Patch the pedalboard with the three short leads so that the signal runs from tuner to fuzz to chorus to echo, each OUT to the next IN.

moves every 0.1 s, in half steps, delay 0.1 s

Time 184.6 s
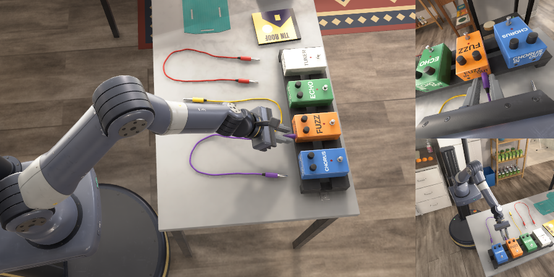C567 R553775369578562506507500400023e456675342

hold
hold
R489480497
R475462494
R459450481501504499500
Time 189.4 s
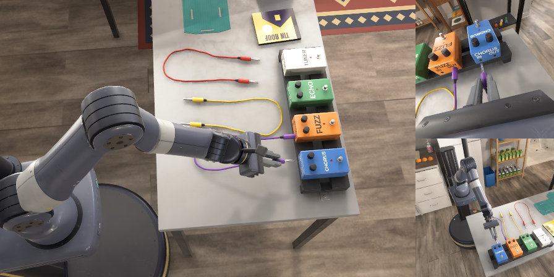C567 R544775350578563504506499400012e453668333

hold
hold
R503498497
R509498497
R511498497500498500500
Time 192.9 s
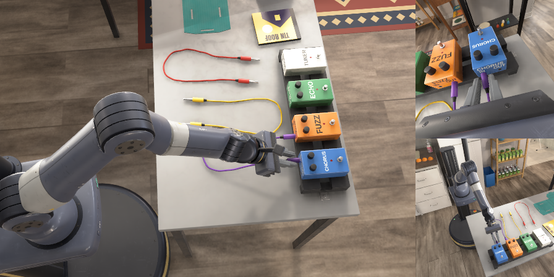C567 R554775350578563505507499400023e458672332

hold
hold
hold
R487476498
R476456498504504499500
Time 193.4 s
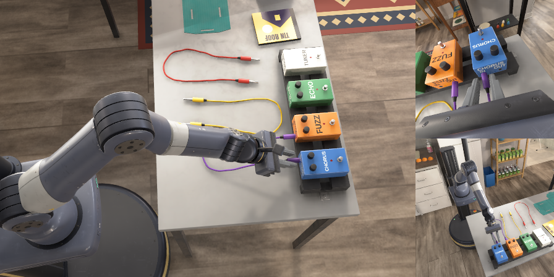C567 R553774350578563505507499400023e458672332

R470452501517522498500
R470462504528542495505
R472472508534550495500
R470478509537552495500
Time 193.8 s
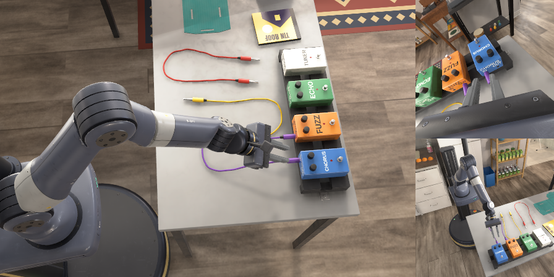C567 R547765351580560497486515402027e451665333

R467484512537552495500
R466488513534552495500
R467492512533552496500
R466494513534552498500
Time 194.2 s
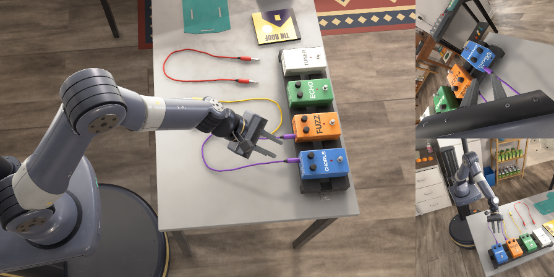C567 R540762354578560482451541423028e446663339

R467498515533552499500
R466500516533554499500
R463502516531554501500
R463504516531554501500
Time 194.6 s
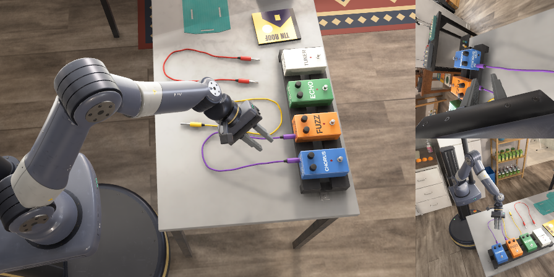C567 R533762358568566469427557461028e443663344

R466506516530552502500
R464506518531554504500
R463506519530554505500
R463508519528554506500
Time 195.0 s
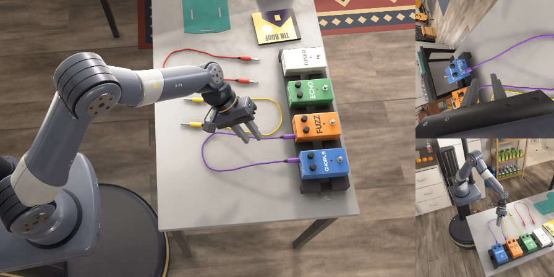C567 R525763362552576461420559508028e442664348

R463510519527554510500
R461510520527554513500
R461510520525554515500
R460510522524556516500
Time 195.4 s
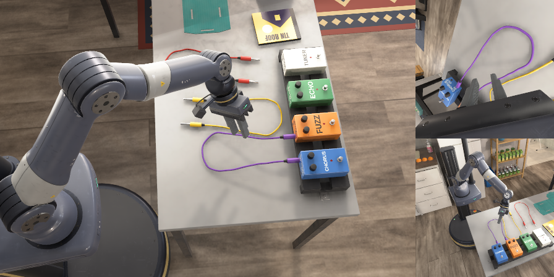C567 R517765367528587460428547552028e443666350

R460512525524556519500
R460512525524554522500
R460512525521552525500
R458512526518552527500
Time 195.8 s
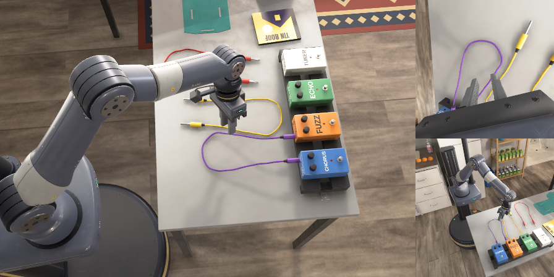C567 R508768372499596471452525584028e447669350

R457514527516550531500
R457514527515550536500
R457516527513548540500
R458516526512544541500
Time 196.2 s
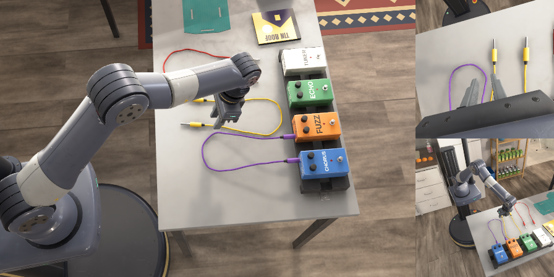C567 R499772379467594488484507599028e453675349

R466514522509534536500
R473510518506526527500
R483506508504514516500
R491502503503506509500
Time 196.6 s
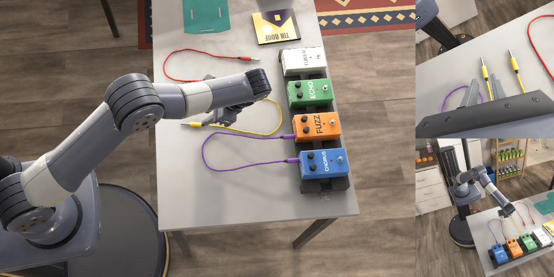C567 R492775384445583504508500600028e460683348

hold
hold
hold
R494510494
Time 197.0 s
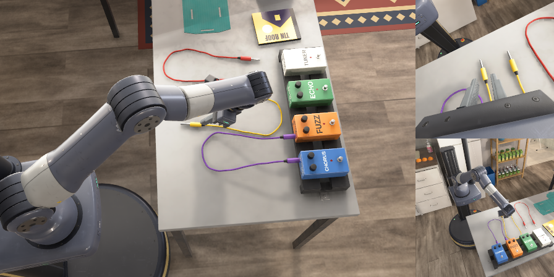C567 R492775384443582506509500600028e461684348

R489522494500498497500
R483534494
R479540495499498499500
R479538498
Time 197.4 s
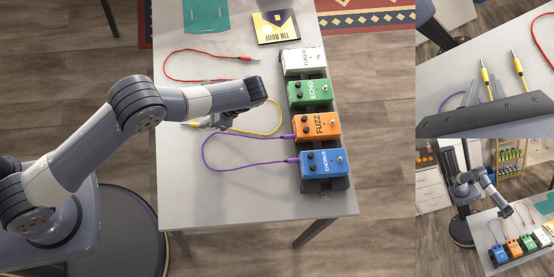C567 R489781383444583505508500600028e461685348

R483528500
R487516498
hold
hold
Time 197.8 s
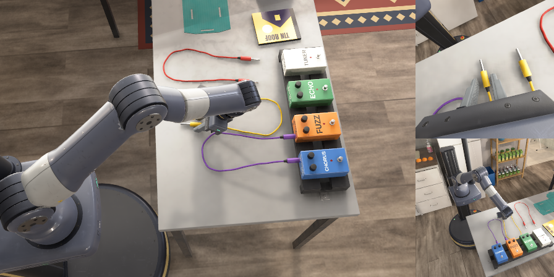C567 R486787383444583504507500600028e461686350

R499498499501500499472
hold
R499498499500500500500
hold
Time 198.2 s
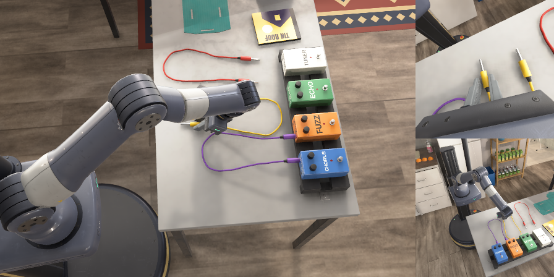C567 R486787384444583504507500600014e461686350

hold
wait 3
R500474497501498499500
R502450496504494496500
R509438489513478482500
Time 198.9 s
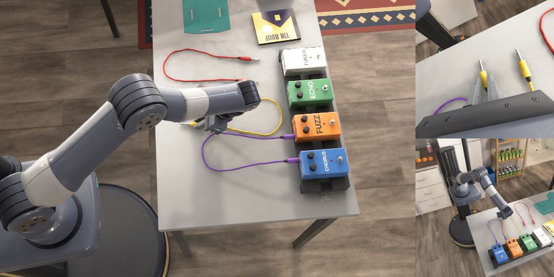C567 R486785384444583504507500600012e460685349

R517438483522462471500
R523444478525454468500
R527454474523452467500
R529464472519450468500
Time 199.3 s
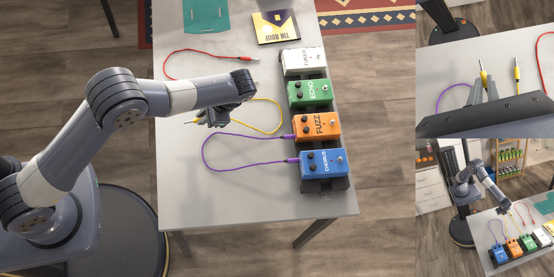C567 R490772381459591505480486597012e452672345

R528470471516448468500
R529474470513446468500
R530476468509446469500
R533482468506446472500
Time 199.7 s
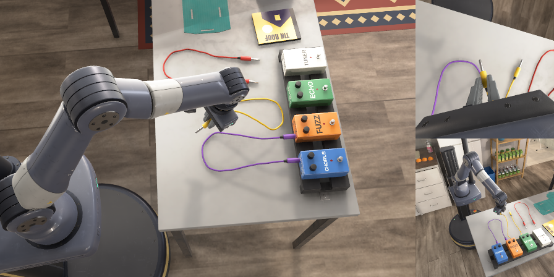C567 R497765375481598505441484579012e445662339

R533484468503444472500
R532486467501444472500
R532488467499444473500
R533492465496442473500
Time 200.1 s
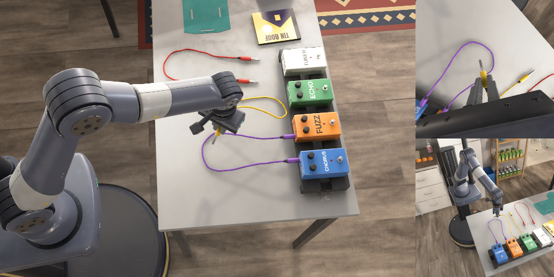C567 R504762368500600504411499546012e440657335

R533492465492442474500
R533494468491444476500
R533496468488442476500
R533500465485442478500
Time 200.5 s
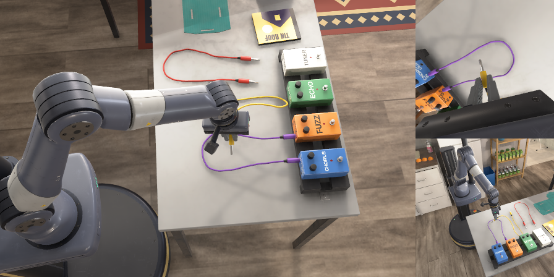C567 R512761361518598503402518504012e438655332

R532502467482442478500
R535504467482442478500
R535504467481444480500
R535506467476444481500
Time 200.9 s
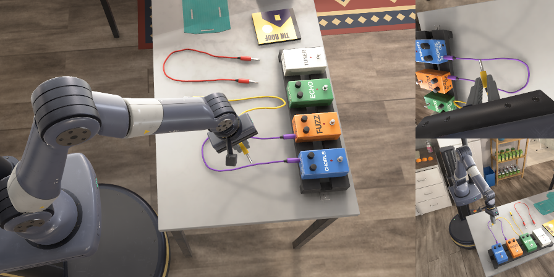C567 R520761354533594502414531458012e438654329

R533510468475444482500
R535514470475444482500
R535514472473446484500
R536518471471446484500
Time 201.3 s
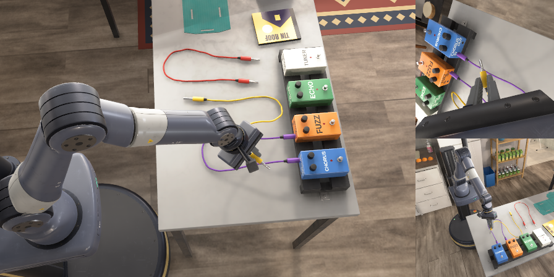C567 R528763347545590501445529422012e441656327

R535524472471448484500
R536532474472448485500
R537536478471448487500
R536532485478460491500
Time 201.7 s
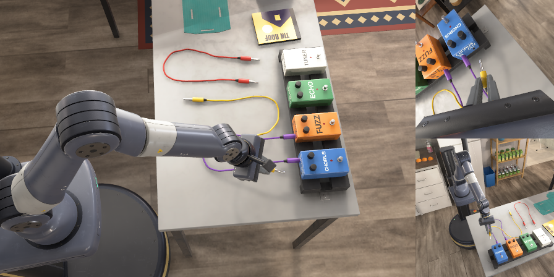C567 R536769341554584502484512402012e447660326

R533526494486474494500
R521514499493488496500
R510504499
hold
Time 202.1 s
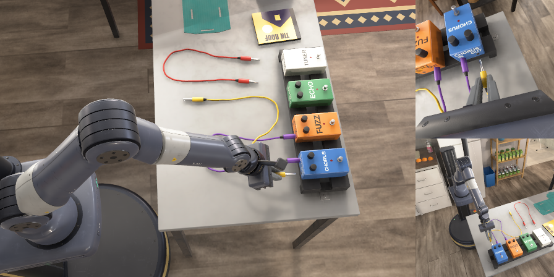C567 R543775340558582504506500400012e453665325

R500498497500500500500
hold
hold
R504496502500498500500
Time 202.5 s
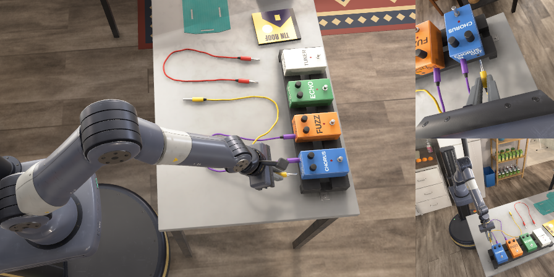C567 R544775340558582504506500400012e454666325

R511494503500496500500
R513496502
R510498499
R510498499
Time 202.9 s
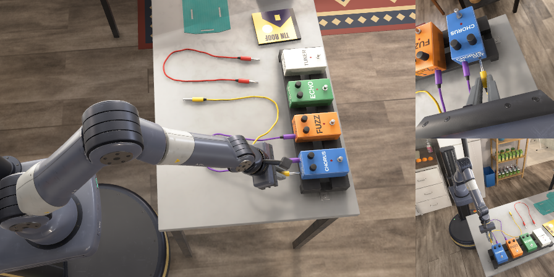C567 R546775340557582504508500400012e454667325

R508498500
R506498500
hold
hold
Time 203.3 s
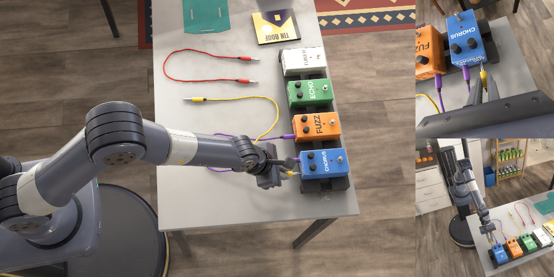C567 R548775340557582504508500400012e455668325

hold
hold
R506498500
R513496502
R518498502
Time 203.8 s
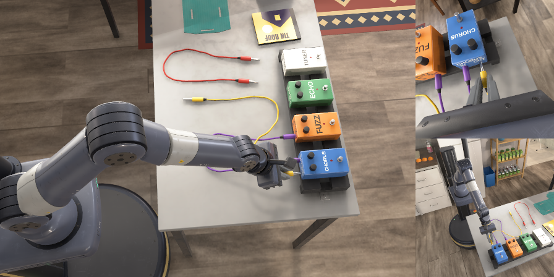C567 R549775340558582504508500400012e456668325

R523498503
R521498502
R520496503
R523498503
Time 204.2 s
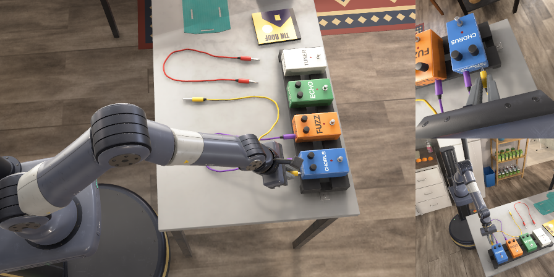C567 R552775340556582504508499400012e458670326

R525498503
R523496503
R518496505
R518496505
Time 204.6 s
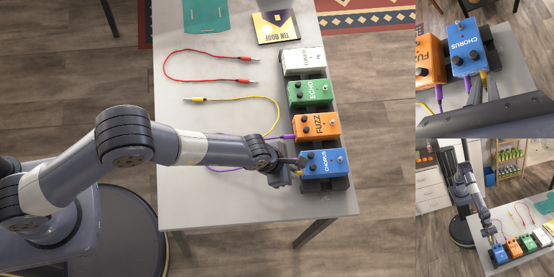C567 R554775340556583504507499400012e459672326

hold
R511496503
R506496503
hold
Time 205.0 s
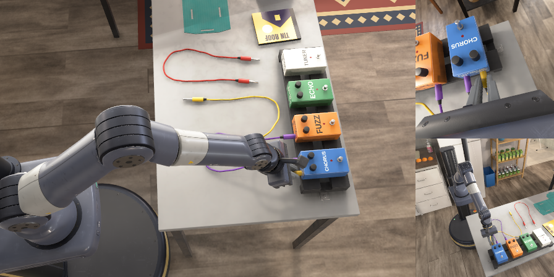C567 R554775340556583504507499400012e459672326

R506496503
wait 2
R501496501
R499496501502498496511
R497496503
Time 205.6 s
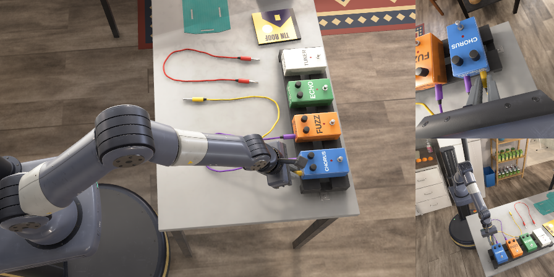C567 R554775340557582504508500400012e459671326

hold
hold
hold
hold
R486476497
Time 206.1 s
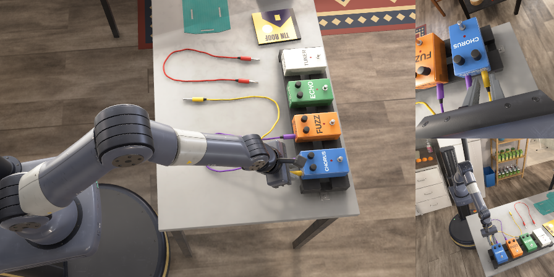C567 R554775341558581505508500400023e458671326

R475456499504506502500
R469450511515524507500
R467460520527540513505
R467468526532550516500
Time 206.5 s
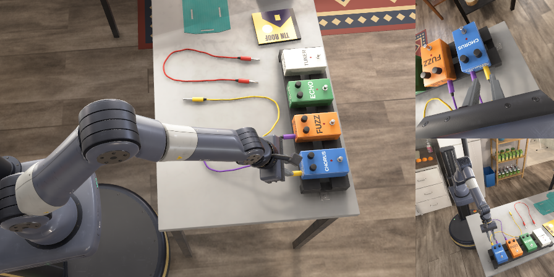C567 R549766342555583504496508400023e453665325

R467476529532552519500
R468482533531552520500
R468484533529554522500
R467490535526552522500
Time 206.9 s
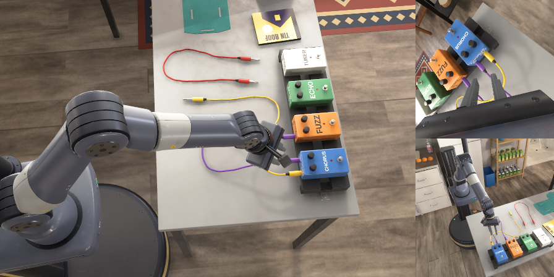C567 R542762349545589505455528415028e449662327

R467492535525552523500
R465494536524554525500
R467496537521554525500
R467498537519556526500
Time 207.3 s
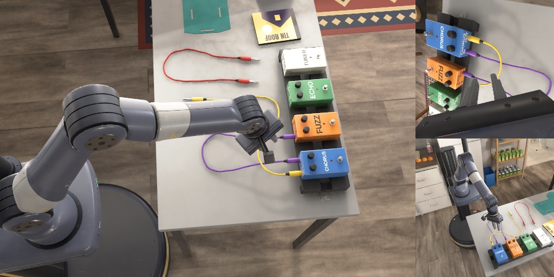C567 R535760357531595507421530446028e448661330

R467500537516556526500
R464500537514556526500
R464502537512554527500
R465504539509554527500
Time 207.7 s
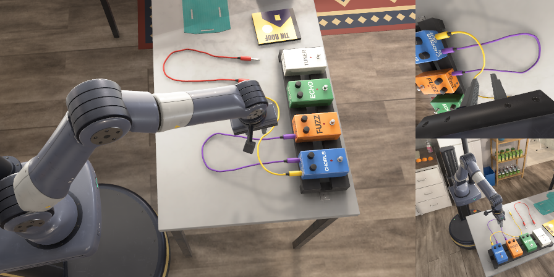C567 R527761366515598509402516488028e448663334

R464504540506556530500
R464504540504556530500
R464506540501556530500
R464506540496554531500
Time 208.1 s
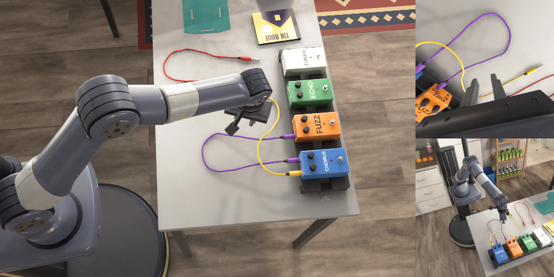C567 R520762375497599510405494531028e451667338

R462508542495554532500
R462510542492554532500
R462510542489554532500
R461512543484552532500
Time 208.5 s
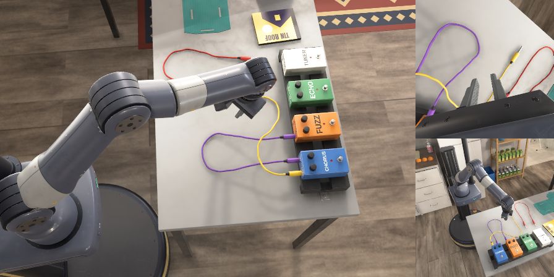C567 R512764385478597510430477567028e455673343

R459514542481550532500
R461516543478548532500
R459518544474548533500
R458522546470546532500
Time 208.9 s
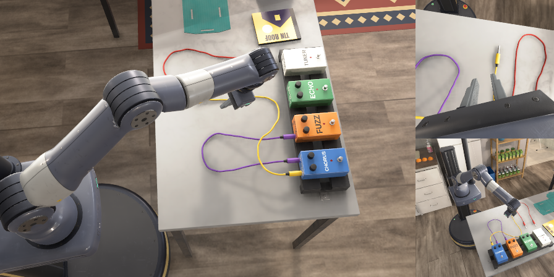C567 R503768395458590508467477591028e459683350

R458524543467542529500
R465522536471534525500
R473520526478524518500
R483514514487514510500
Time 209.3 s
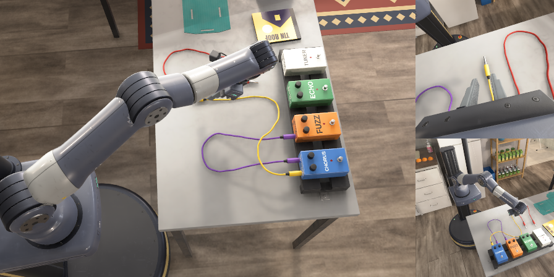C567 R495774404442581503498495600028e462697358

R491506505494506506500
R499500501499502501500
R499500499
hold
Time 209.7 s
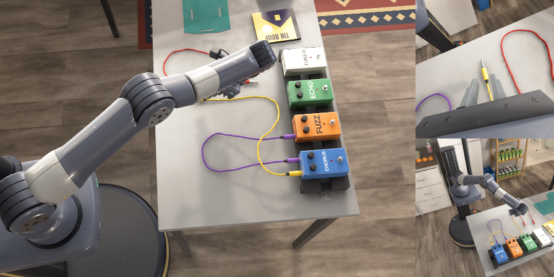C567 R494775406439579502503500600028e463702360

hold
R494508497
R487522495
R480536497501498499500
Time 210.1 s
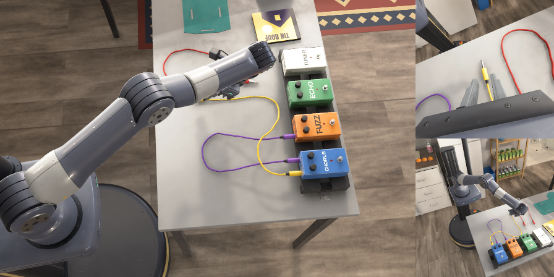C567 R493777405439580502503500600028e462702360

R477542497
R479536498
R482528498
R490514498
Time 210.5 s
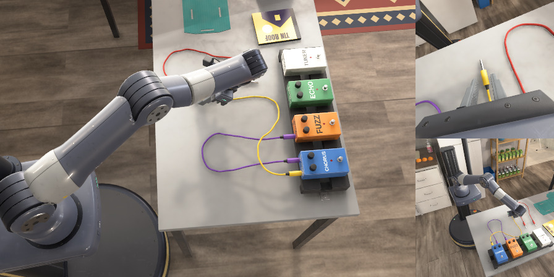C567 R489785405440580502502499600028e462701361

R496504498
R496500498
R497498497499500499472
R499498499
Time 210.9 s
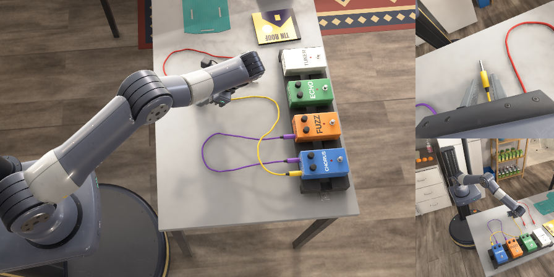C567 R488787405440580501502500600028e461701361

hold
hold
hold
hold
R499476499503502500500
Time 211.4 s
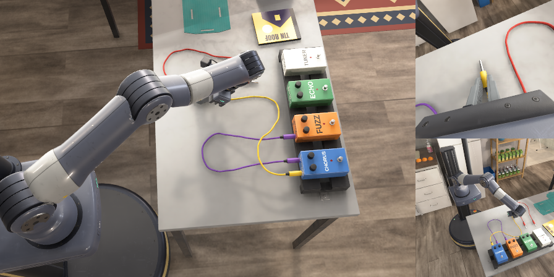C567 R488787405440580501502500600013e461701361

R500452500506506500500
R506442503514524497500
R510448507523544498500
R517454509526554498500
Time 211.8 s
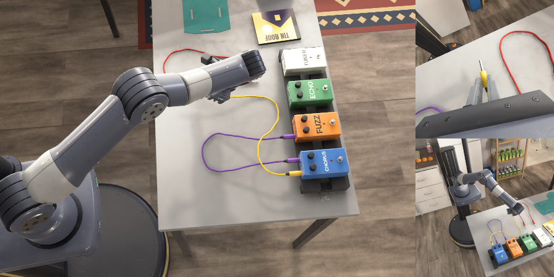C567 R489778406442580515515492599013e460694358

R521464510524556499500
R525470509523558500500
R525474506518558502500
R527478505516558502500
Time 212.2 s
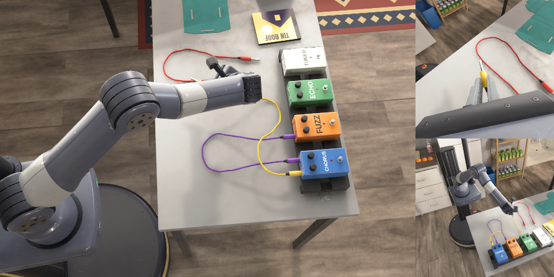C567 R494770409457574551554476581013e458680348

R530480505513560502500
R532482502511558503500
R531484501510560504500
R533488499507560504500
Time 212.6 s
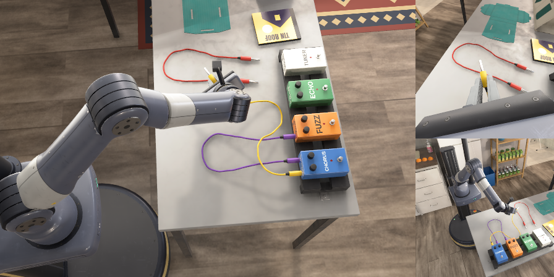C567 R501767410483567572584472546013e454672342

R535490497506560503500
R537492495504560504500
R535494497503560506500
R537496495503560506500
